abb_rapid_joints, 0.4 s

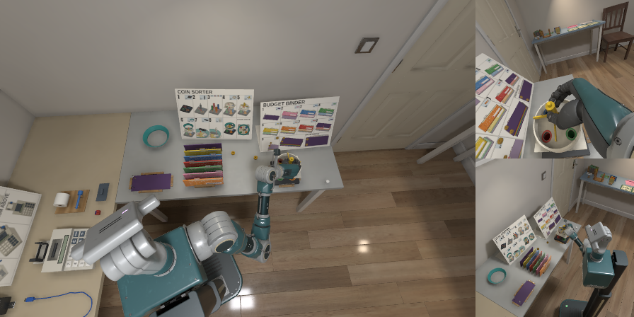R joints -18 19 51 124 -15 -84 109, 250 -630 169, 56 -52 -64, -69 -73 -1, 15, tips 15 32 124, 24 63 125, 7 61 125, -10 42 56, -22 42 51. Torso joints 711. Base. Camera -64 -166 1151, 40 -21 -89, -45 -89 1
MoveAbsJ [-18.2,18.9,51.5,124.1,-15.1,-83.5,108.6], vmax, fine, tool0;
g_MoveTo 15.2;
Set_thumb [14.7,31.9,124.2];
Set_index [23.7,62.8,125.2];
Set_middle [6.7,61.5,124.8];
Set_ring [-10.0,42.2,56.0];
Set_little [-21.8,41.8,50.6];
Set_torso [710.9];
Set_base [0.0,0.0,0.0];

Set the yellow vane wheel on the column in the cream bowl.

MoveAbsJ [-17.8,19.0,51.0,123.6,-15.2,-84.5,108.4], vmax, fine, tool0;
g_MoveTo 0.5;
Set_thumb [16.7,47.6,119.1];
Set_index [22.4,54.6,122.8];
Set_middle [5.9,55.3,122.3];
Set_ring [-9.9,42.2,55.9];
Set_little [-21.3,41.5,51.2];
Set_base [0.0,-0.1,0.0];
